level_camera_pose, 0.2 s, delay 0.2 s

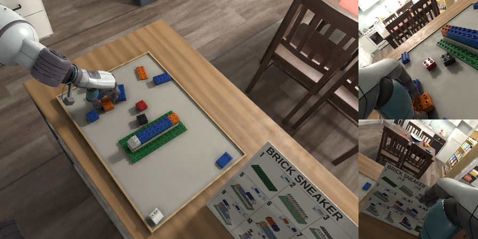R 212 483 -16, 0 100 0, 82 0 57, 119, tips 21 -14 152, 30 130 154, 6 130 155. L -163 817 544, 3 100 2, -85 4 -53, 15, tips 22 -33 153, 23 -82 155, 9 -54 93. Base. Camera 848, 10 85 51, 99 -12 0
R553621246500600500582500557119t500500500i500500500m500500500 L459704386503600502415504447015t500500500i500500500m500500500 B500500500

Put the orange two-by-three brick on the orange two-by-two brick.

L459703386503600502415504447000t502475493i504524492m500501496
